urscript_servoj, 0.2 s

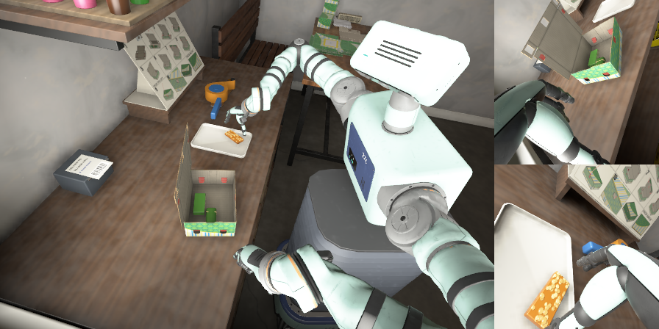R joints 67 88 -63 134 85 -112 150, 459 -343 63, 1 -2 -100, 68 -73 2, 81, tips 13 -13 102, 17 89 104, 3 92 104. L joints 44 113 -27 131 126 -48 5, 424 278 168, 0 0 -100, -70 71 0, 60, tips 13 10 103, 13 -89 104, 5 -36 62. Torso joints 157. Base. Camera 485 507 725, -7 -70 -71, -100 2 8
servoj([1.1651, 1.5433, -1.0992, 2.3338, 1.4795, -1.9514, 2.6180]) # right
rq_move(0) # right
set_thumb([0.013, -0.013, 0.102]) # right
set_index([0.017, 0.089, 0.104]) # right
set_middle([0.003, 0.092, 0.104]) # right
servoj([0.7594, 1.9725, -0.4749, 2.2797, 2.1922, -0.8378, 0.0947]) # left
rq_move(64) # left
set_thumb([0.013, 0.010, 0.103]) # left
set_index([0.013, -0.089, 0.104]) # left
set_middle([0.005, -0.036, 0.062]) # left
set_torso([0.157])
set_base([0.000, 0.000, 0.0000])

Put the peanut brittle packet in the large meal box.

servoj([1.1551, 1.5037, -1.1560, 2.2975, 1.4132, -1.9162, 2.6287]) # right
set_thumb([0.013, -0.014, 0.101]) # right
set_index([0.017, 0.092, 0.102]) # right
servoj([0.7604, 1.9718, -0.4736, 2.2787, 2.1938, -0.8412, 0.0960]) # left
rq_move(63) # left
set_thumb([0.014, 0.011, 0.103]) # left
set_base([0.000, 0.000, 0.0002])
